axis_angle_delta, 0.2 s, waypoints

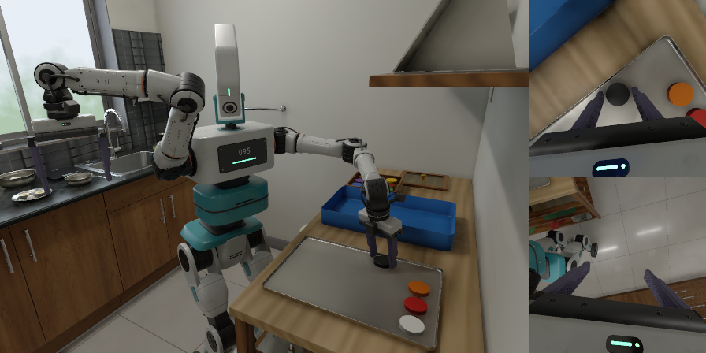R 139 -507 359, 0 0 -100, 0 -100 0, 128. L 565 240 25, 4 23 -97, 99 -13 1, 67. Base. Camera 1034 -586 614, -76 57 -32, 61 79 -3

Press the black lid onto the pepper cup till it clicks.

right position: 0.0 0.0 0.0
left position: 0.0 0.0 -0.5; rotation: -0.54 -0.80 -0.24 0.2; gripper: 4.6
base: 0.0 0.0 0.0
